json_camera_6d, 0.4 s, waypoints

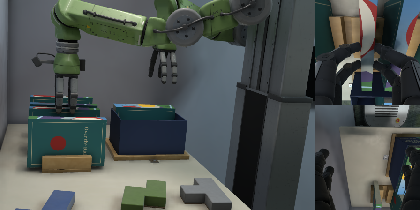R 15 -98 1377, -8 98 19, 32 21 -93, 126, tips 18 -74 147, 18 74 147, -18 74 147, -18 -74 147. L -254 6 1087, -8 98 19, -28 -21 94, 18, tips 18 17 146, 18 -18 146, -18 -17 147, -18 17 147. Camera 372, 9 -98 -19
{"right": {"position": [0.015, -0.098, 1.377], "rotation": [0.945, 0.018, 0.326, 0.316, 0.209, -0.926], "gripper": 0.126, "thumb": [0.018, -0.074, 0.147], "index": [0.018, 0.074, 0.147], "middle": [-0.018, 0.074, 0.147], "ring": [-0.018, -0.074, 0.147]}, "left": {"position": [-0.254, 0.006, 1.087], "rotation": [-0.956, -0.020, -0.292, -0.282, -0.210, 0.936], "gripper": 0.018, "thumb": [0.018, 0.017, 0.146], "index": [0.018, -0.018, 0.146], "middle": [-0.018, -0.017, 0.147], "ring": [-0.018, 0.017, 0.147]}}

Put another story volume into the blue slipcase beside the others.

{"right": {"position": [0.015, -0.098, 1.377], "rotation": [0.945, 0.018, 0.326, 0.316, 0.209, -0.926], "gripper": 0.126, "thumb": [0.018, -0.074, 0.147], "index": [0.018, 0.074, 0.147], "middle": [-0.018, 0.074, 0.147], "ring": [-0.018, -0.074, 0.147]}, "left": {"position": [-0.253, -0.009, 1.085], "rotation": [-0.956, -0.020, -0.293, -0.282, -0.210, 0.936], "gripper": 0.003, "thumb": [0.018, -0.010, 0.132], "index": [0.018, 0.021, 0.124], "middle": [-0.018, 0.023, 0.122], "ring": [-0.018, -0.021, 0.124]}}
